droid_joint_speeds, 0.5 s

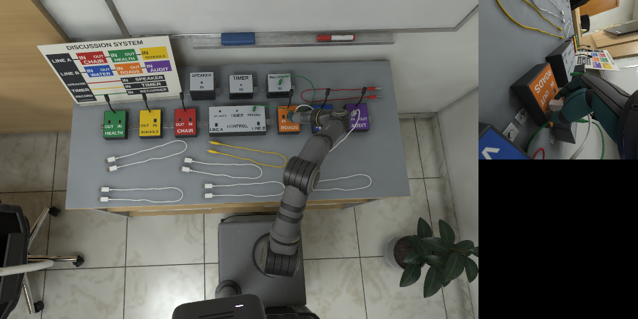R joints 10 54 -28 78 -103 -76 16, 570 -113 50, 49 7 -87, 1 100 8, 16, tips 12 19 104, 13 59 105, 6 36 62. Torso joints 473. Base. Camera 113 136 1280, 23 -2 -97, -4 -100 2

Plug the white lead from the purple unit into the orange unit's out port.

[-0.10, -0.12, -0.06, 0.10, -0.05, 0.11, -0.06, 0.80, 0.000, 0.000, 0.000, 0.000, 0.000, 0.000, 0.000, 0.000, 0.000, 0.000, 0.000, 0.000, 0.000]
